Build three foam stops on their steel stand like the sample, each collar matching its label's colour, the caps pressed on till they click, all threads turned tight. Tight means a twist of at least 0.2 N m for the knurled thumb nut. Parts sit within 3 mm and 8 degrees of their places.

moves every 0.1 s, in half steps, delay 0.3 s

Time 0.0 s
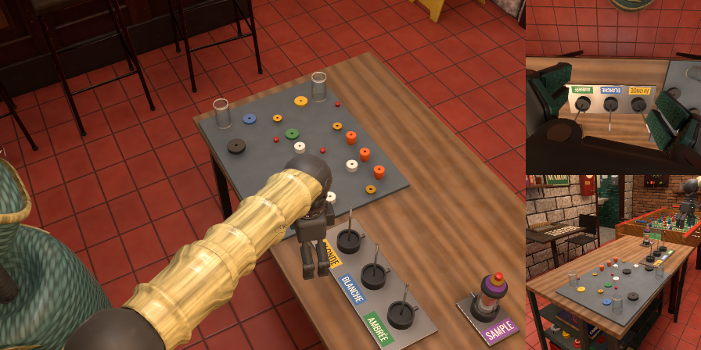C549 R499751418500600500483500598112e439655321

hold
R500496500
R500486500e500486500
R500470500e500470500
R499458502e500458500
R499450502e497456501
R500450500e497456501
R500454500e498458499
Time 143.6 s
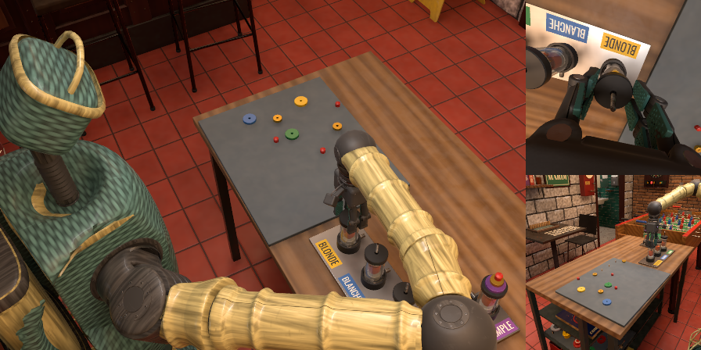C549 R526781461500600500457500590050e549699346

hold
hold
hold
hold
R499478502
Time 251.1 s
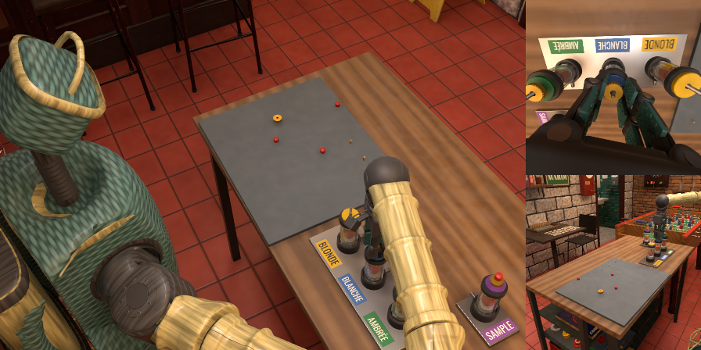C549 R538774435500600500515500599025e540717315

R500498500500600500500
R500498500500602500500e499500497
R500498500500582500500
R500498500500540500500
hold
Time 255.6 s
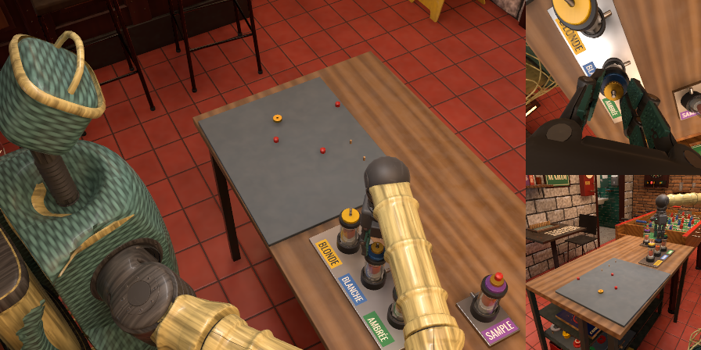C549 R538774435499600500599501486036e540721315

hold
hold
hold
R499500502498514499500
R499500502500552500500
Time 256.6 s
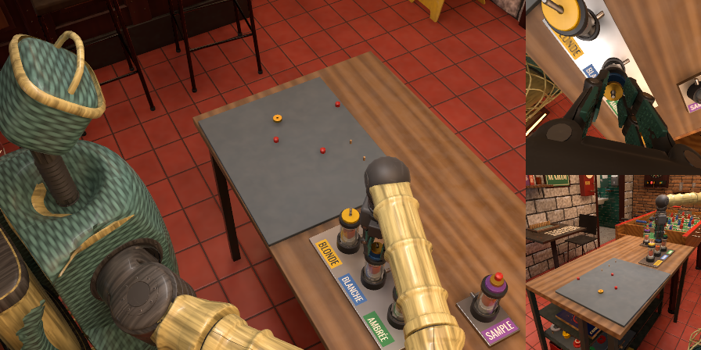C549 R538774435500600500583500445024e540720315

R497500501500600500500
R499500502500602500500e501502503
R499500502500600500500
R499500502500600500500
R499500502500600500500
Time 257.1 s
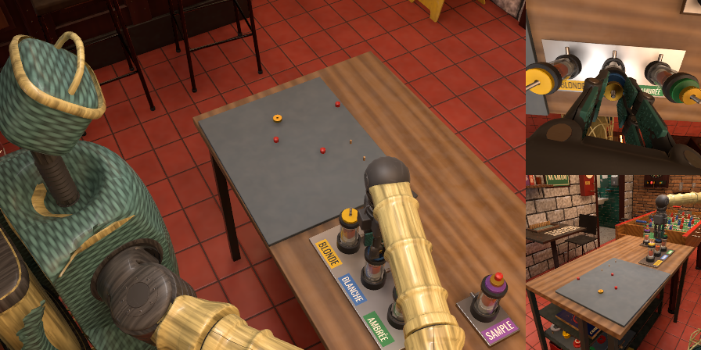C549 R538774435500600500503500400024e540720315

R499500502500602500500e501502503
R499500502500602500500
R499500502500600500500
R499500502500600500500
R499500502502600501500e499504502
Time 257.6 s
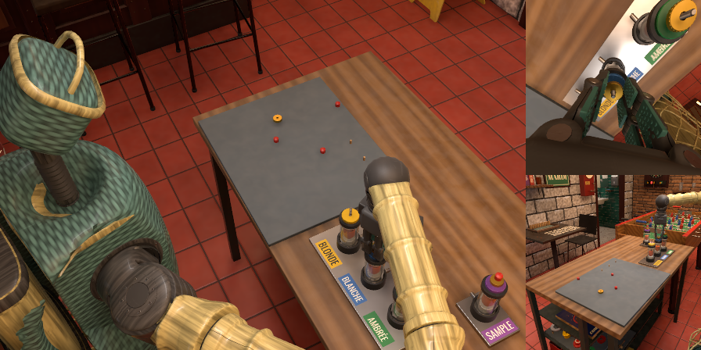C549 R538774435500600500415500448024e540719315

R499500502502600501500
R499500502500600500500
R499500502500600500500
R499500502500600500500e501502503
R499500502500600500500
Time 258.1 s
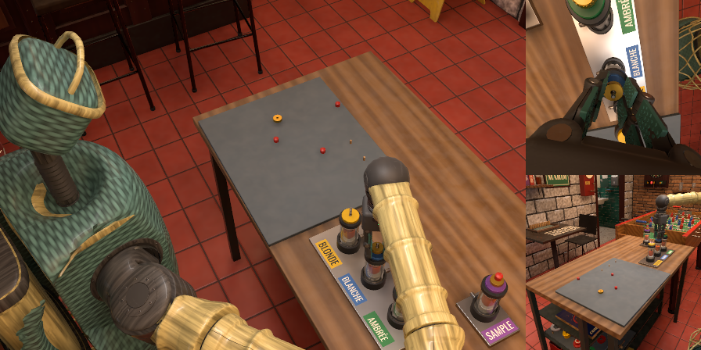C549 R538774435500600500405500530024e540718315

R499500502502600501500
R499500502502600501500
R499500502500600500500e500500500
R499500502500600500500
R499500502500600500500
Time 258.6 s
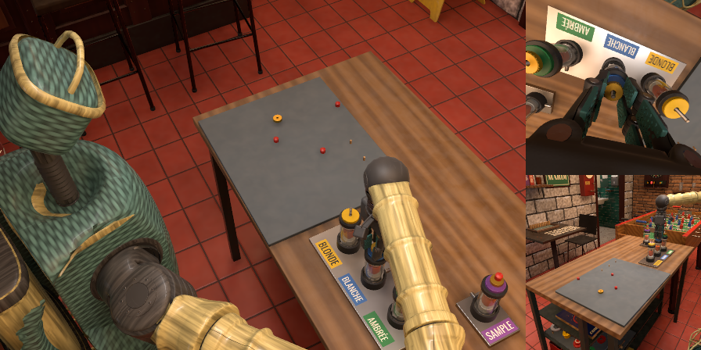C549 R538774435500600500478500598024e540717315

R499500502500600500500e501502498
R499500502500602500500
R499500502502600501500
R499500502502600501500
R499500502500580500500e500500500
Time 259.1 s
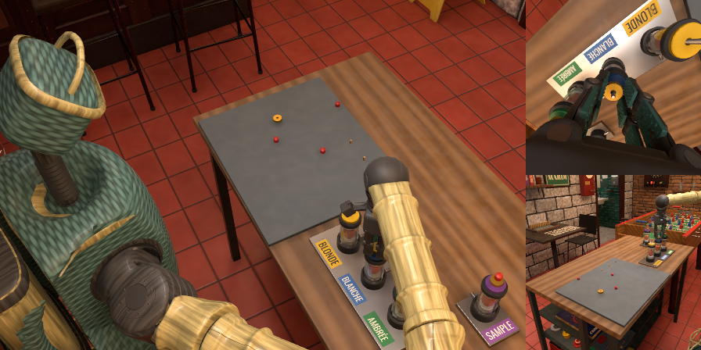C549 R538774435500600500559500581024e540717315

R499498502500542500500
hold
hold
R499498502500492500511
R499498502500478500500
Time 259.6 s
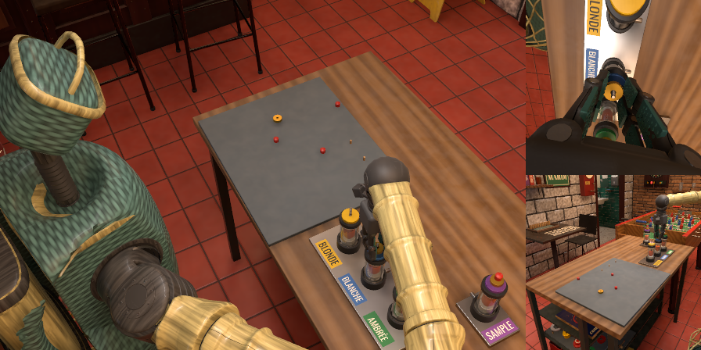C549 R538774435500600500596500527024e539717315

R499500502500446500500
R498500499500416500500e500504500
R498500499500404500500
R500500500500402500500
R499500502500402500500e501504498
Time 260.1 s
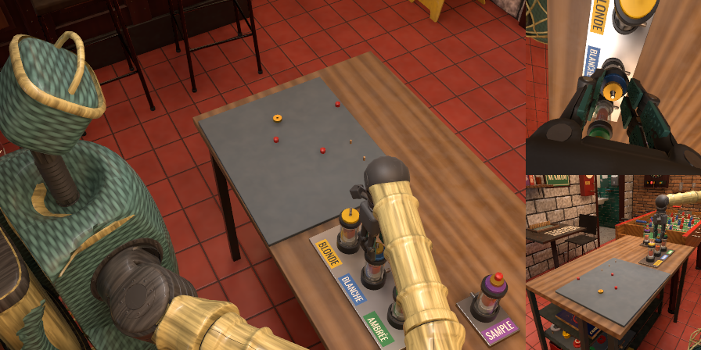C549 R538774435500600500579500561036e540717315

R499498502501400498500
R498500499501400498500
R498498499500400500500e500504500
R497500501498402499500
R499500502498402499500
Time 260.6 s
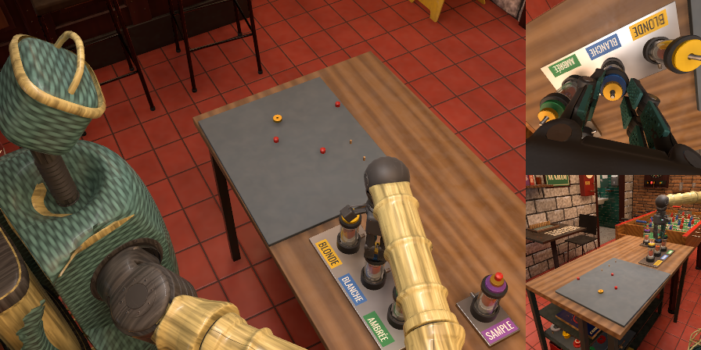C549 R538774435500600500506500600036e539717315

R499498502500400500500e501506498
R500498500500400500500
R500500500500402500500
R499500502500402500500
R499500502501402498500e500506500
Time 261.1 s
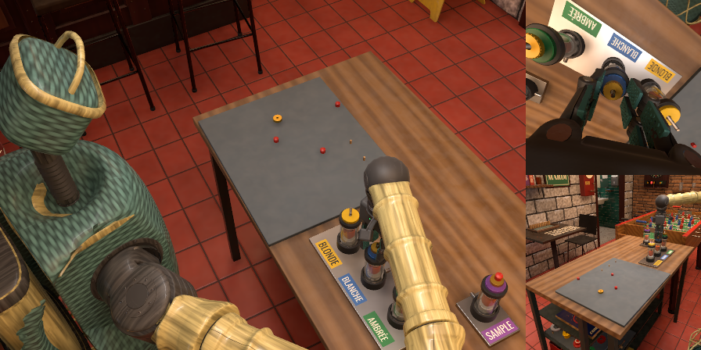C549 R538774435500600500423500564036e540718315

R497498501501402498500
R498500499500400500500
R500500500500400500500e500504500
R499500502500402500500
R499500502500402500500
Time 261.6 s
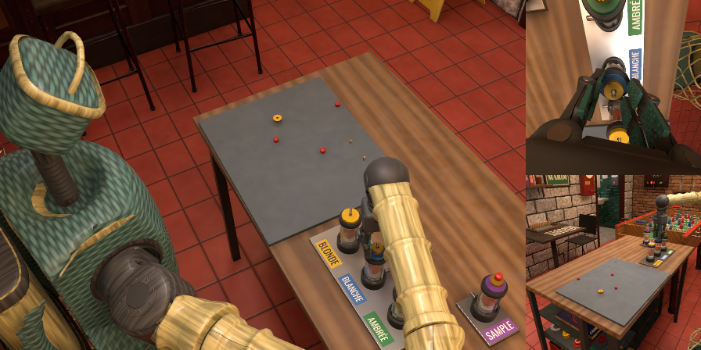C549 R538774435500600500406500466036e540719315

R499498502501402498500e501506503
R498498499501400498500
R498500499498400499500
R500500500498400499500
R499500502500402500500e501506503
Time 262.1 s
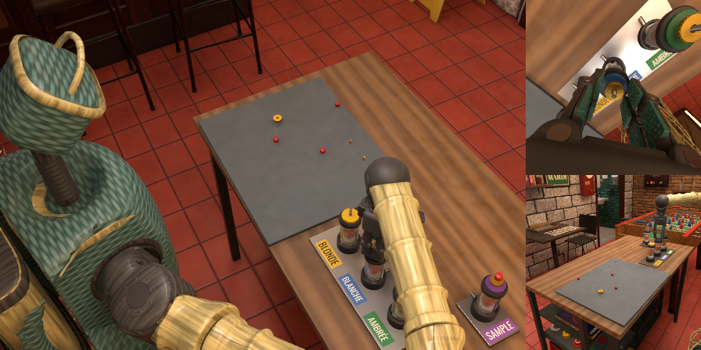C549 R538774435500600500462500408036e540720315

R497498501500402500500
R498500499500402500500
R500498500500402500500
R499498502500400500500e501506503
R499500502500400500500
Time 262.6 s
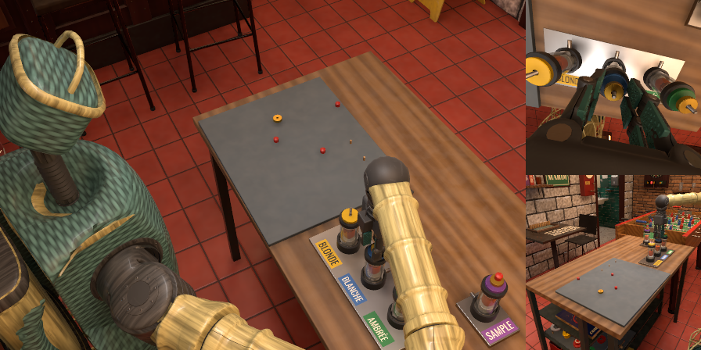C549 R538774435500600500553500415036e540720315

R500500500500414500500
R498498499500452500500
hold
R499500502
R499500502500500500481
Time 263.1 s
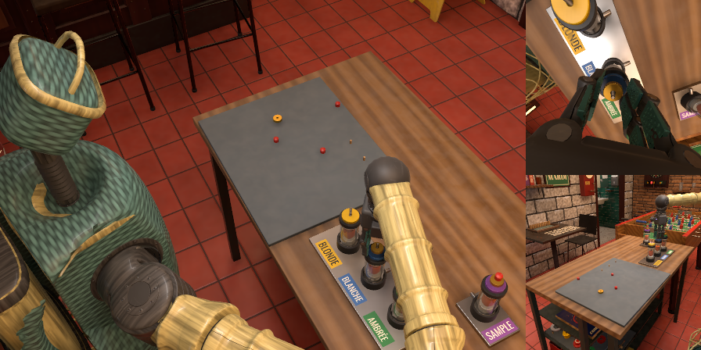C549 R538774435500600500599500485035e540720315

hold
hold
hold
R499498502500512500500
R499498502500550500500
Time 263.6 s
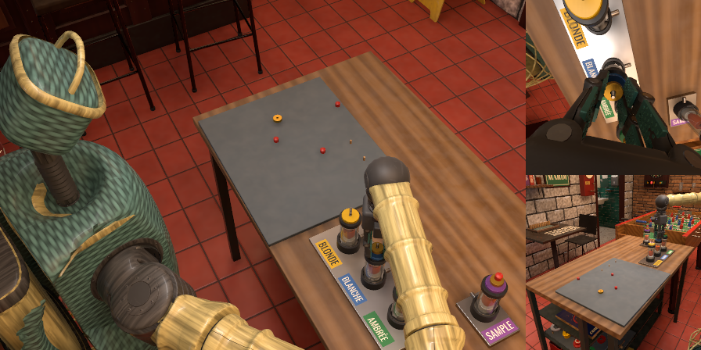C549 R538774435500600500599500486025e540720315

R499498502500586500500e501504503
R497498501500598500500
R497498501500600500500
R497498501500600500500
R497498501500602500500e500500500
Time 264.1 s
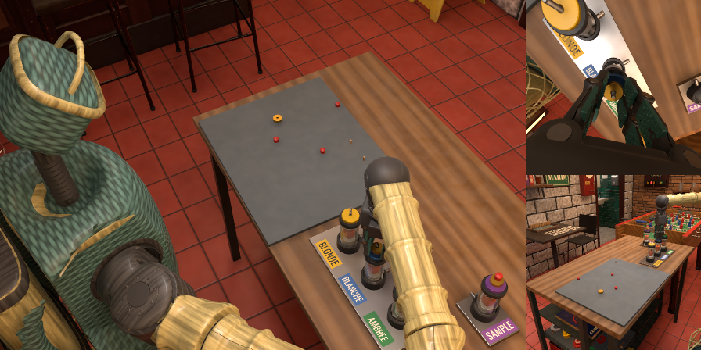C549 R538774435500600500578500437025e540721315

R497498501500600500500
R497498501500600500500
R497498501500600500500
R497498501500600500500e500500500
R497498501500600500500
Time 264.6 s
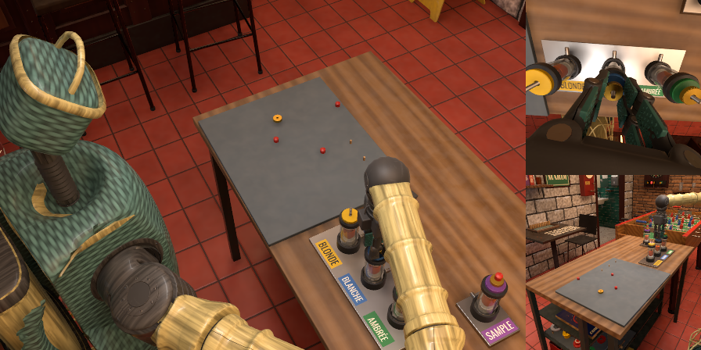C549 R538774435500600500503500400025e540719315

R499498502500600500500
R499498502500600500500e501502498
R498498504500600500500
R499498502502602501500
R499498502502602501500
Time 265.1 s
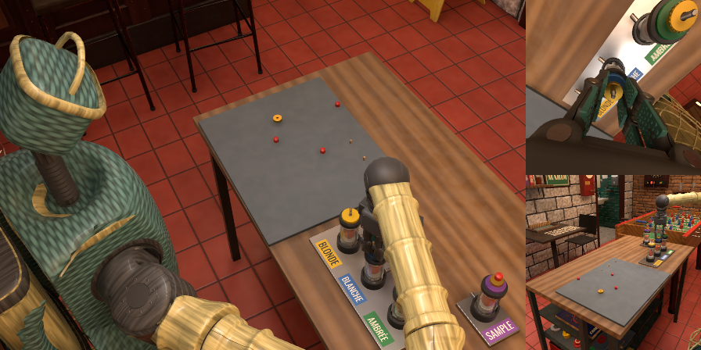C549 R538774435500600500416500447025e540719315

R499498502500600500500e500500500
R499498502500600500500
R499498502500600500500
R499498502500600500500e501502503
R499498502500600500500
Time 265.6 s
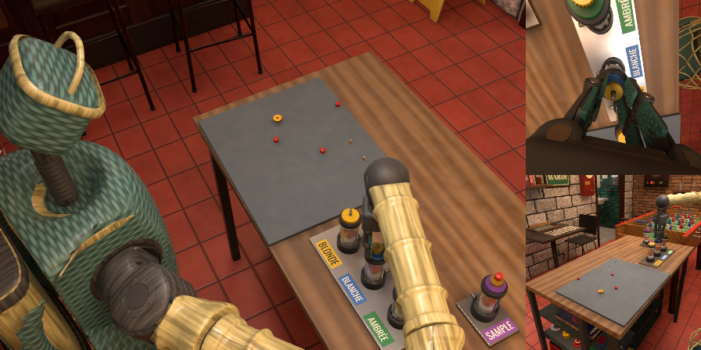C549 R538774435500600500408500538025e540718315

R499498502500600500500
R499498502500600500500
R499498502500600500500e500498500
R499498502500600500500
R499498502500602500500
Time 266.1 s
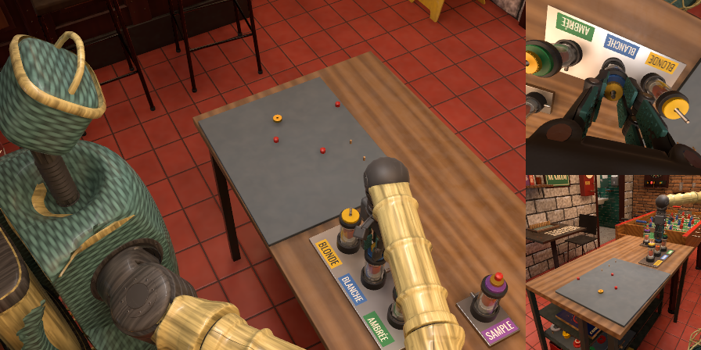C549 R538774435500600500477500597025e540717315

R499498502500600500500e501502498
R499498502500600500500
R499498502500600500500
R500498500500600500500
R500498500500582500500e499502497
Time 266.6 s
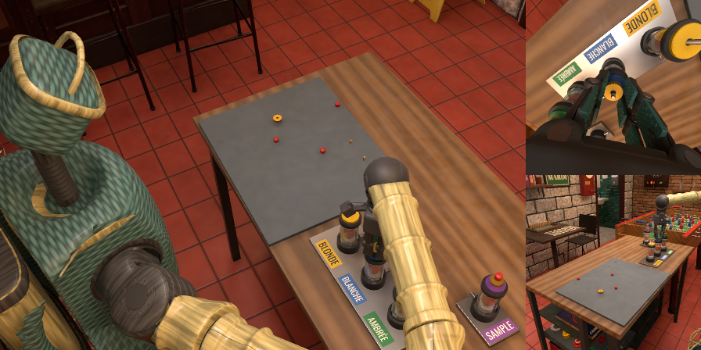C549 R538774435500600500559500581025e540717315

R500498500500542500500
hold
hold
R499498502500492500511
R499498502500478500500
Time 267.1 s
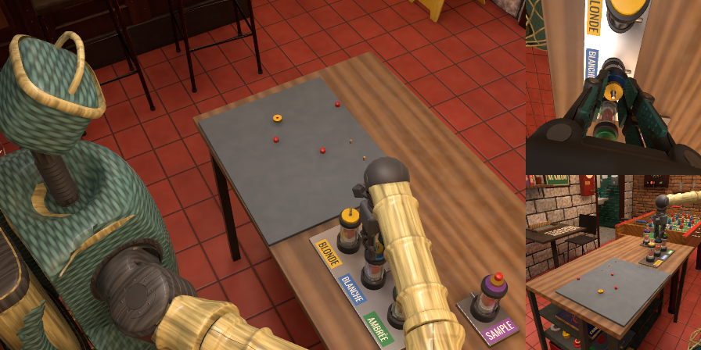C549 R538774435500600500596500528025e540717315

R500500500500446500500
R498500499500416500500
R497500501501404498500e500504500
R499498502501402498500
R500500500500400500500
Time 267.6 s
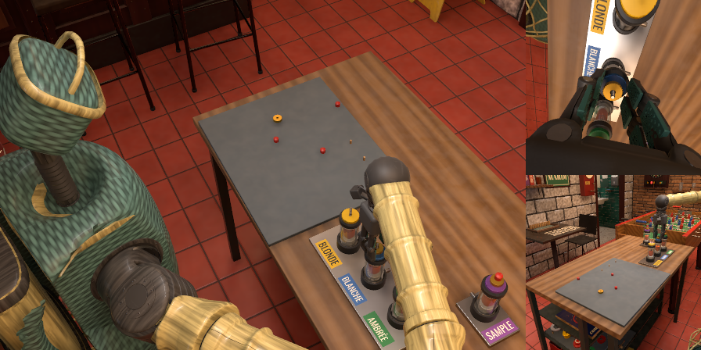C549 R538774435500600500579500562036e539717315

R498500499500400500500e500508500
R497500501498402499500
R499500502498402499500
R499498502500400500500
R498498499500400500500e500506500
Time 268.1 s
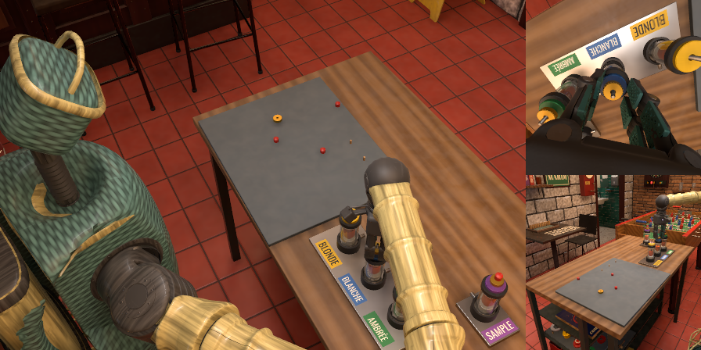C549 R538775435500600500506500600036e540718315

R500498500500402500500
R499500502500402500500
R499500502500402500500
R497500501501402498500e500508500
R498498499501400498500
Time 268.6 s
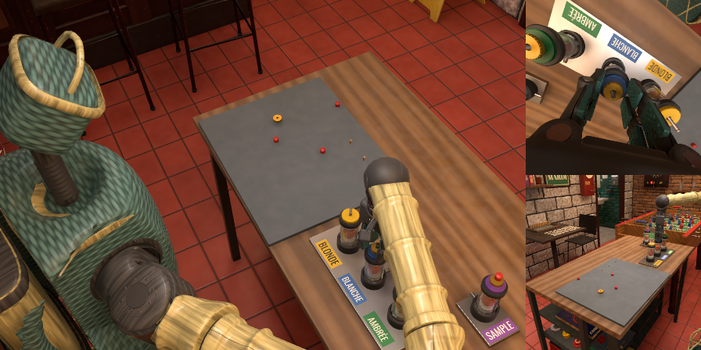C549 R538774435500600500423500564036e540718315

R500500500500400500500
R499498502500402500500
R499498502500402500500e501506498
R497500501500400500500
R500502500500400500500
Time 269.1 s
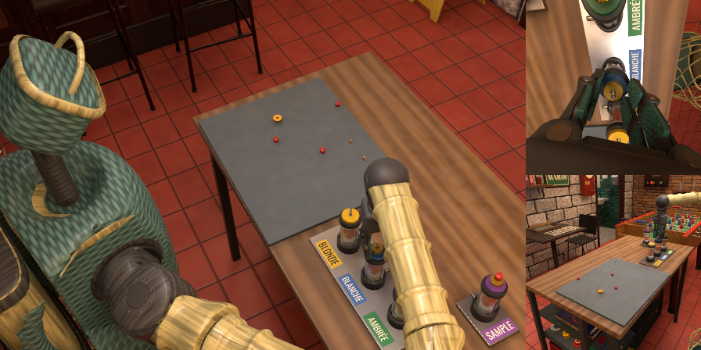C549 R538775435500600500403500475036e540718315

R500500500501400498500
R499498502501402498500e500504500
R497498501498402499500
R498500499498400499500
R500498500500400500500e500506496
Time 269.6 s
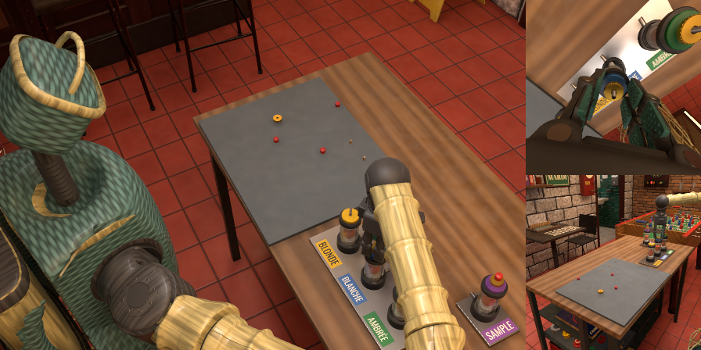C549 R538774435500600500471500404036e540719315

R499498502500402500500
R499500502500402500500
R499500502500400500500
R498500499500402500500e500508496
R498498499500402500500
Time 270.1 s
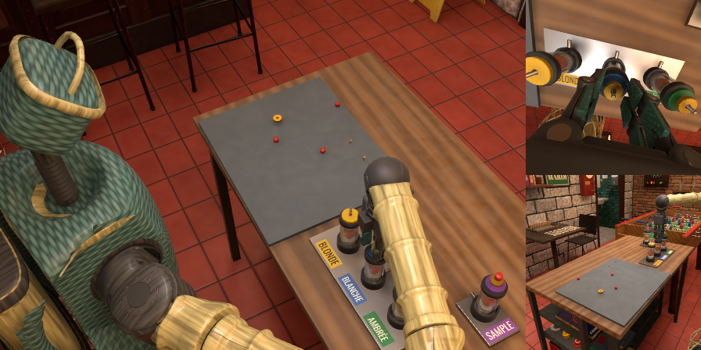C549 R538774435500600500553500415036e540720315

R500500500500412500500
R499500502500450500500
hold
hold
R500498500500500500480
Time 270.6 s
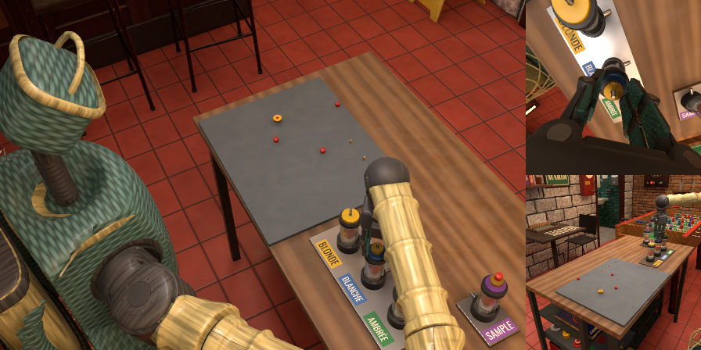C549 R538775435500600500599500484036e540720315

hold
hold
R499500502
R499500502500512500500
R499500502500550500500
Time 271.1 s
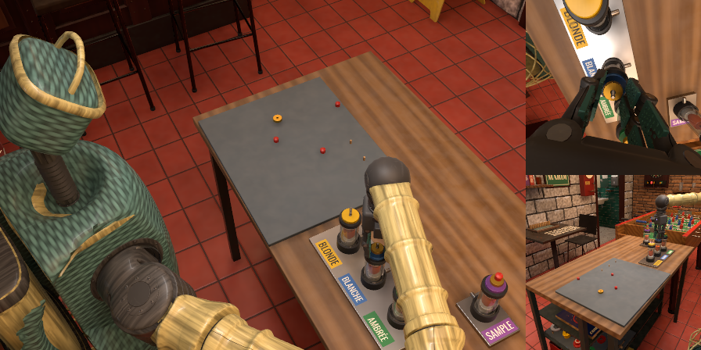C549 R538774435500600500599500487025e540720315

R499500502500586500500e501504503
R499500502500598500500
R499500502500598500500
R499500502500600500500
R499500502500602500500e500500500
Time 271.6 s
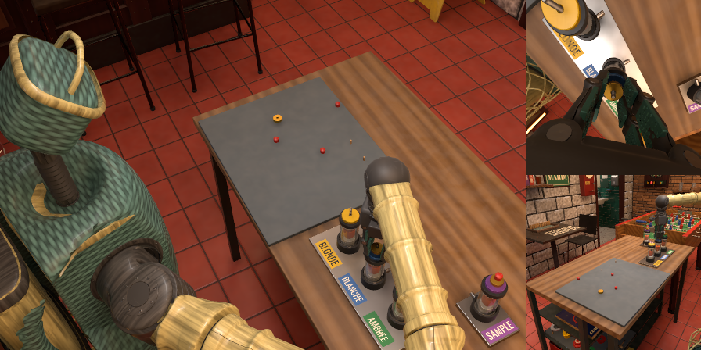C549 R538774435500600500578500437025e540720315

R497500501500600500500
R497500501500600500500
R497500501500600500500e500502500
R499500502500600500500
R499500502500600500500
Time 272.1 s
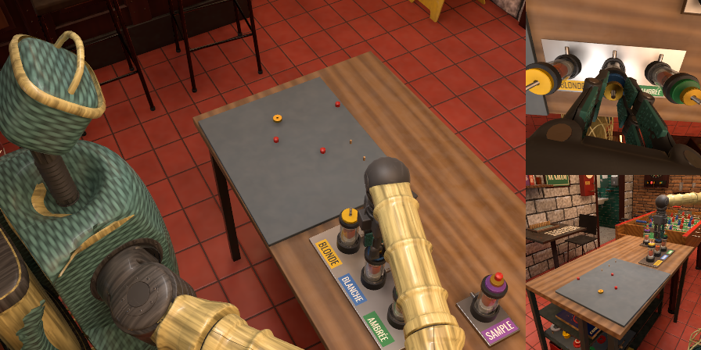C549 R538774435500600500503500400025e540719315

R499500502500602500500
R499500502500600500500e501502503
R499500502500600500500
R499500502500600500500
R499500502500600500500
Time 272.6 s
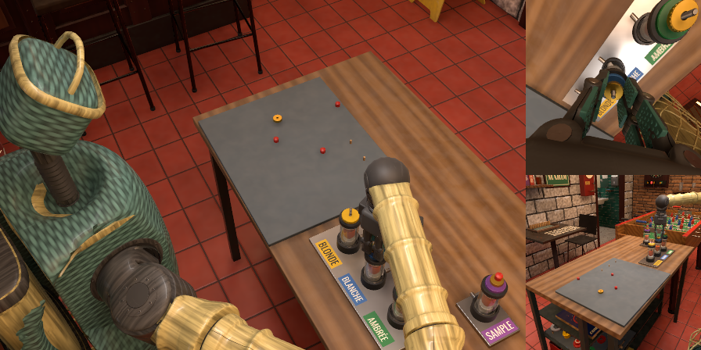C549 R538774435500600500421500439025e540719315

R499500502500600500500e500500500
R499500502500600500500
R499500502500600500500
R499500502500602500500e501504498
R499500502502600501500
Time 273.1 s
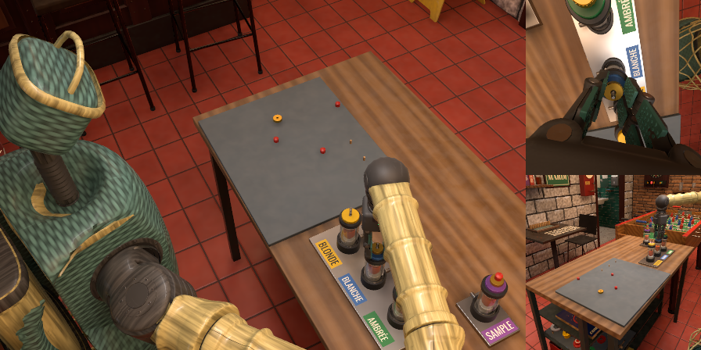C549 R538775435500600500407500538025e540718315

R499500502502600501500
R499500502500602500500
R499500502500600500500
R501500503500600500500e501502503
R501500503500602500500
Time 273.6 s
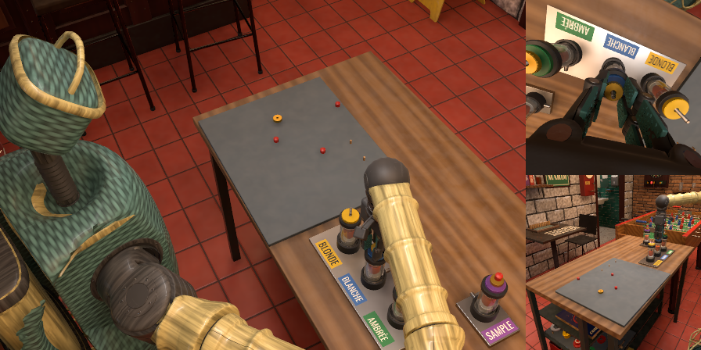C549 R538775435500600500478500597025e540718315

R499500502500602500500
R499500502500602500500e500500500
R499500502500602500500
R499500502500604500500
R499500502500586500500
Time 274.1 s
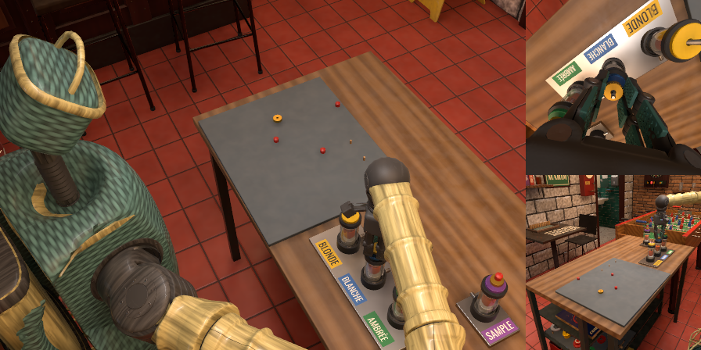C549 R538775435500600500558500582025e540717315

R499498502500546500500
R499498502
hold
hold
R499498502501502498517
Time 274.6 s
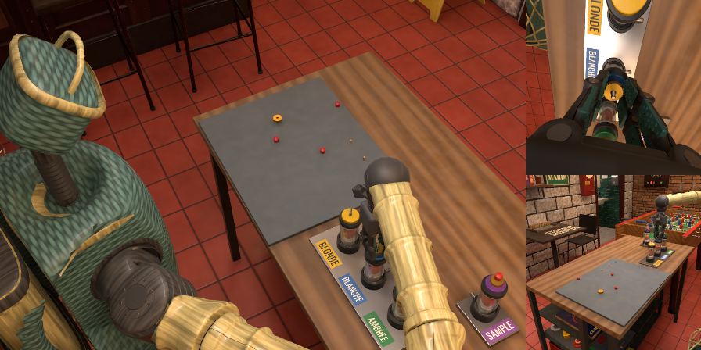C549 R538775435500600499596501529025e540716315

hold
hold
hold
hold
hold
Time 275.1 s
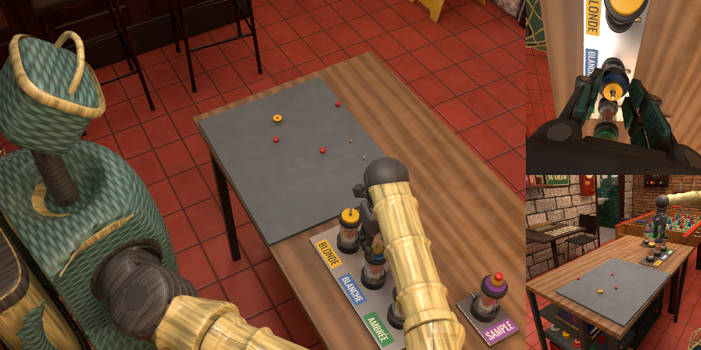C549 R538775435500600500596500528042e540716315

R497480501e500500500
R497458503e501496503
R494446513500496500503
R488448528500490500503
R478466556500482500500
R469484582499472502500
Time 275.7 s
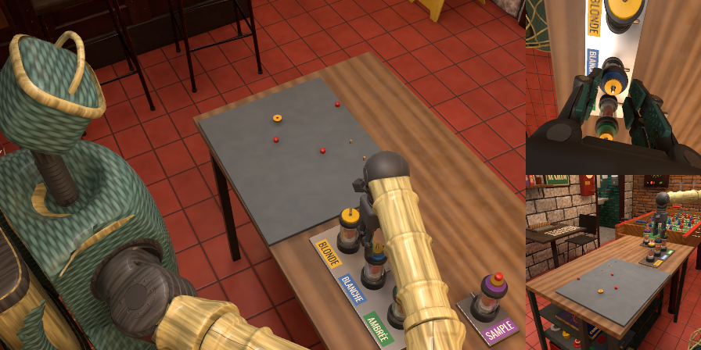C549 R537766437500600500595500530044e540715316

R462496599499466502500e539468606
R460500603500466500500e536472609
R458500602501464498500e531476609
R459500600500464500500e526480611
R460510603502464501500e522486612
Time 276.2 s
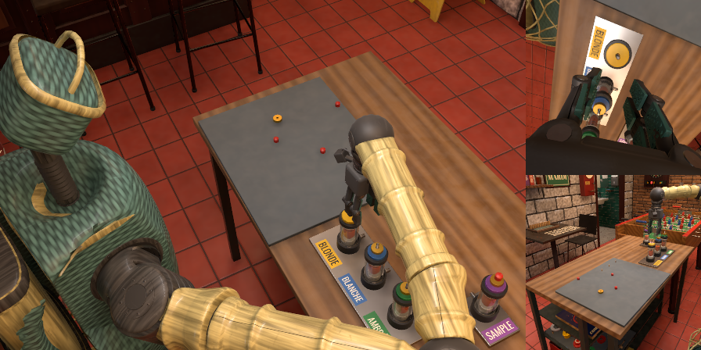C549 R530762458500600499585501552045e549706340

R462518603502464501500e517492614
R463526597502464501500e512498610
R462532595503464499500e508508608
R463534597503464499500e504510608
R462536599502464501500e499512608
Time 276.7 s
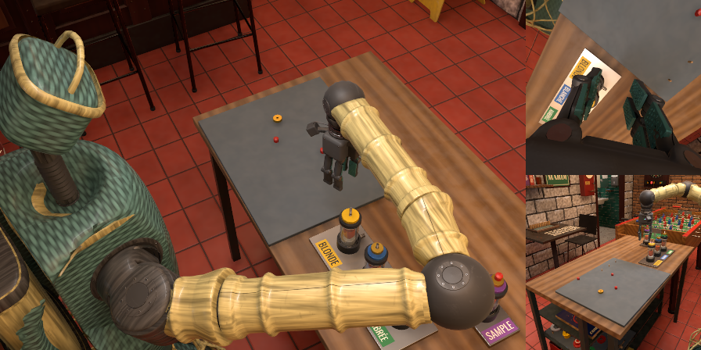C549 R519766485500600499563501578045e554702371

R463534597502464501500e494512606
R463534595503464499500e490518605
R463534597503464499500e486520605
R463534597503464499500e482522603
R463534597502464501500e479526600
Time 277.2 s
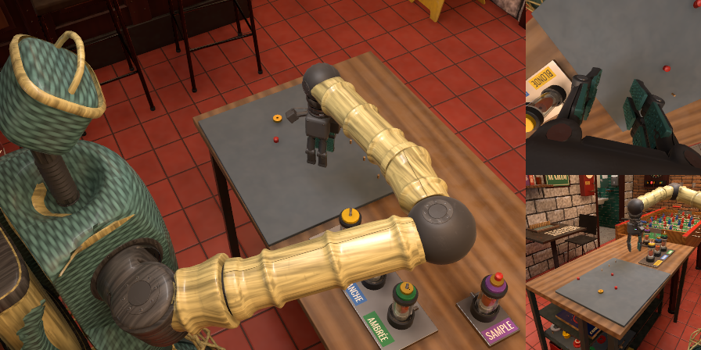C549 R508776514500600499529501596045e553705401

R463534595502464501500e473524597
R463536595503464499500e467524597
R463534597503464499500e463526597
R463534597503464499500e459528596
R465534598503464499500e457530590
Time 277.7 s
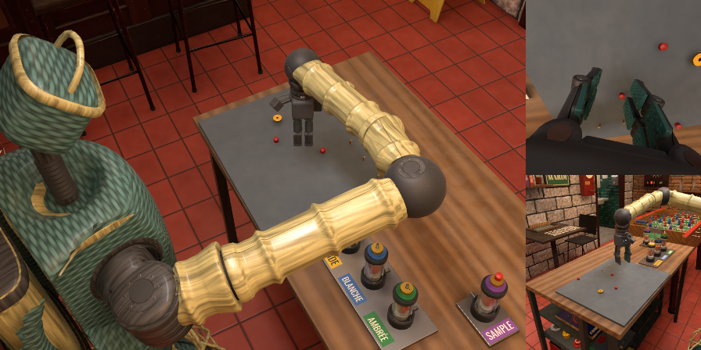C549 R499784538499600499499501600045e546711430

R465536596503464499500e454536587
R465532596503464499500e448530586
R468532584503464499500e451528575
R475528570503466499500e457524560
R483524549503470499500e468524543
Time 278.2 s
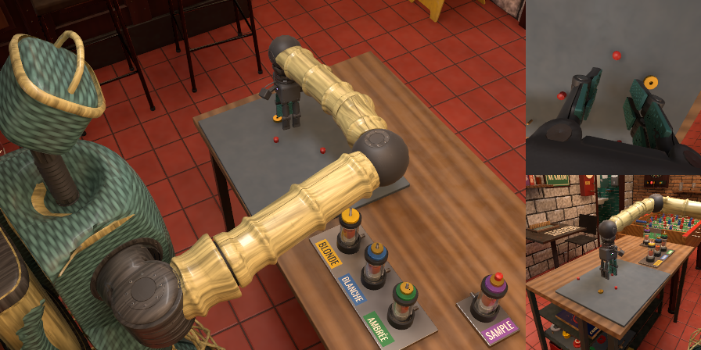C549 R489794565499600499465501594045e533720455

R491520531503478499500
R497514518503486499500
R498510510
hold
hold
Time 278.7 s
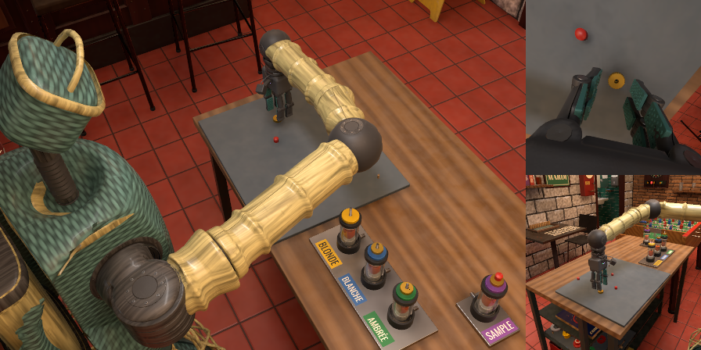C549 R484800577500600500443500582045e525725466

hold
R500500500
hold
R501502498
hold
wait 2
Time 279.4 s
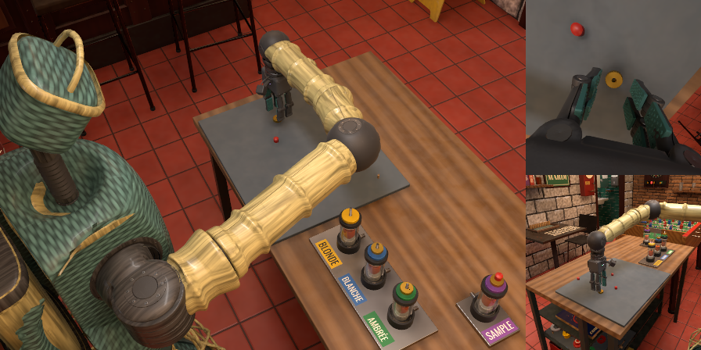C549 R484800578500600500443500582045e525725466

R495510496
R493522491
R495524491
R497520497
R498514499e499512502
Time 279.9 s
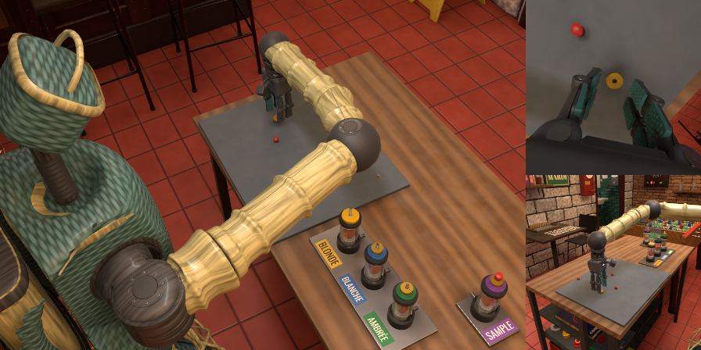C549 R483802577500600500443500582045e525726466

R500508500e499510502
R500502500e499504502
Re499500502
R498500499500500500471
hold
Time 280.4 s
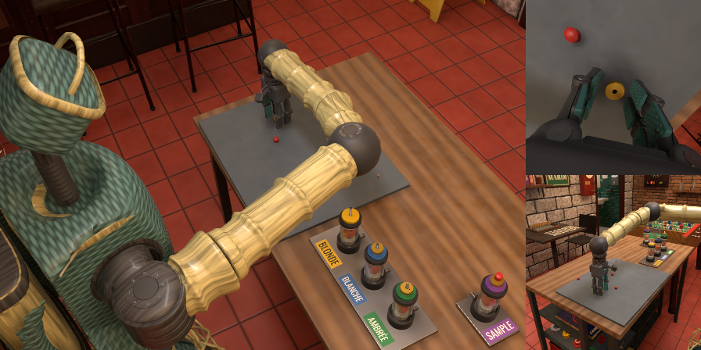C549 R483806577500600500443500582045e525728466

hold
hold
R500500500
hold
hold
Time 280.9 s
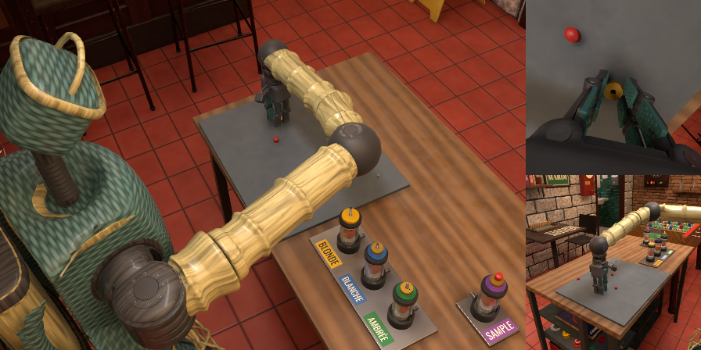C549 R483806576500600500443500582025e525728466

R502482494500496500500
R506462485500490500500
R513452464500482500500e527478468
R519454445500474500500e539480449
R525462432500470500500e543476440
R527470427497466501500e543480436
R527468427497464501500e541480435
